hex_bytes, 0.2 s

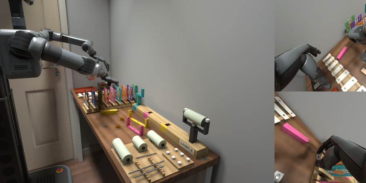R -170 412 1317, 17 96 -23, 91 -7 40, 10, tips 16 26 123, 25 60 125, 6 44 66, -13 40 59. L -305 268 1506, 0 100 0, -95 0 -31, 96, tips 17 13 122, 29 -106 123, 6 -107 125, -18 -107 121. Base. Camera 476, 0 29 96, 100 -2 0

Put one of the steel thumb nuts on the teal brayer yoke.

6FC8555F97CE80C777FFF8008008008008008008008017E27FF80D7FB800800800800800800000800800800800800800800800800800800800800800800
